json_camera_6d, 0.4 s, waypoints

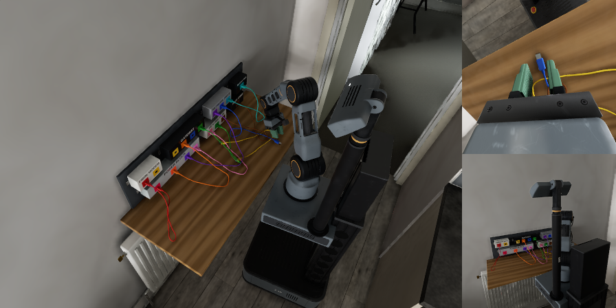R 242 -106 1583, 29 82 49, -73 52 -44, 29. Base. Camera 2099, 0 -65 -76
{"arm": {"position": [0.242, -0.106, 1.583], "rotation": [0.619, 0.229, -0.751, -0.729, 0.525, -0.440], "gripper": 0.029}, "base": [0.000, 0.000, 0.000]}

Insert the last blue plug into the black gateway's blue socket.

{"arm": {"position": [0.235, -0.079, 1.620], "rotation": [0.714, 0.175, -0.678, -0.624, 0.597, -0.504], "gripper": 0.026}, "base": [0.000, 0.000, 0.000]}
